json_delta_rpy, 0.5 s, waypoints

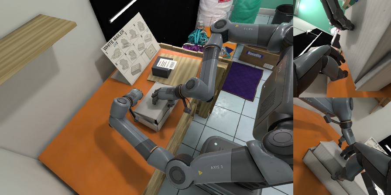R 509 88 972, 23 -3 -97, 96 19 22, 57, tips 16 12 123, 27 87 125, 6 85 124, -16 83 121. L 668 110 934, 36 -20 -91, 14 98 -16, 27, tips 17 -25 123, 25 -68 125, 6 -68 124, -14 -68 121. Camera 290 452 1641, 38 -44 -81, -86 -48 -14

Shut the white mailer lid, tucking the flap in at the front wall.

{"right": {"position": {"x": -5.4, "y": 0.2, "z": -25.2}, "rotation": {"roll": 1.6, "pitch": 12.8, "yaw": 0.0}, "grip": 0.51, "thumb": {"thumb_x": 1.2, "thumb_y": 1.2, "thumb_z": 0.3}, "index": {"index_x": -1.3, "index_y": -10.2, "index_z": -0.9}, "middle": {"middle_x": 0.0, "middle_y": -3.5, "middle_z": 0.0}, "ring": {"ring_x": -0.3, "ring_y": 0.2, "ring_z": 0.0}}, "left": {"position": {"x": 0.6, "y": 0.4, "z": -0.1}, "thumb": {"thumb_x": -0.2, "thumb_y": 0.2, "thumb_z": 0.0}, "index": {"index_x": -0.1, "index_y": 0.1, "index_z": 0.1}, "middle": {"middle_x": 0.0, "middle_y": -0.1, "middle_z": 0.0}, "ring": {"ring_x": -0.1, "ring_y": -0.1, "ring_z": 0.0}}}
